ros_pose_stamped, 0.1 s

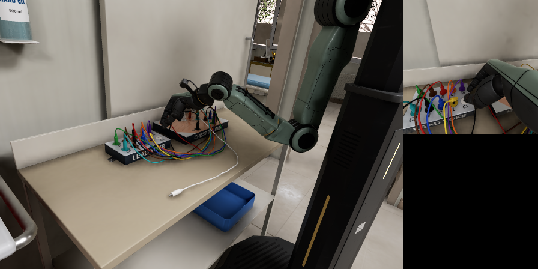R 384 401 100, 21 50 -84, 97 -22 10, 0, tips 19 42 149, 21 70 151, 8 53 89, -13 48 79. Base. Camera -378 748 424, 76 -51 -40, -52 -85 9
pose: {position: {x: 0.3841, y: 0.4012, z: 0.0996}, orientation: {x: -0.742, y: -0.608, z: -0.248, w: 0.134}}
gripper: {position: 0.0002}
thumb: {thumb_x: 0.0195, thumb_y: 0.0422, thumb_z: 0.1489}
index: {index_x: 0.0213, index_y: 0.0704, index_z: 0.1507}
middle: {middle_x: 0.0082, middle_y: 0.0526, middle_z: 0.0892}
ring: {ring_x: -0.0132, ring_y: 0.0485, ring_z: 0.0794}
base: {forward: 0.0000, left: 0.0000, turn_left: 0.000}

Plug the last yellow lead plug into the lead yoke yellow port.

pose: {position: {x: 0.3843, y: 0.4011, z: 0.0995}, orientation: {x: -0.735, y: -0.622, z: -0.236, w: 0.131}}
gripper: {position: 0.0046}
thumb: {thumb_x: 0.0195, thumb_y: 0.0387, thumb_z: 0.1488}
index: {index_x: 0.0213, index_y: 0.0734, index_z: 0.1507}
middle: {middle_x: 0.0082, middle_y: 0.0527, middle_z: 0.0891}
ring: {ring_x: -0.0132, ring_y: 0.0487, ring_z: 0.0795}
base: {forward: 0.0002, left: 0.0000, turn_left: 0.000}
